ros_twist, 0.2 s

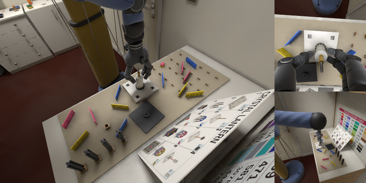R 650 -321 986, 0 1 -100, 33 95 1, 43, tips 0 -33 176, 15 32 178, -15 32 178. Base. Camera 952 -676 1472, -41 45 -79, 80 60 -7

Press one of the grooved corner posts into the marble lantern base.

twist: {linear: {x: 0.002, y: -0.003, z: 0.050}, angular: {x: 0.00, y: 0.00, z: 0.00}}
gripper: {position: 0.043}
thumb: {thumb_x: 0.000, thumb_y: 0.000, thumb_z: 0.000}
index: {index_x: 0.000, index_y: 0.000, index_z: 0.000}
middle: {middle_x: 0.000, middle_y: 0.000, middle_z: 0.000}
cmd_vel: {linear: {x: 0.000, y: 0.000}, angular: {z: 0.00}}
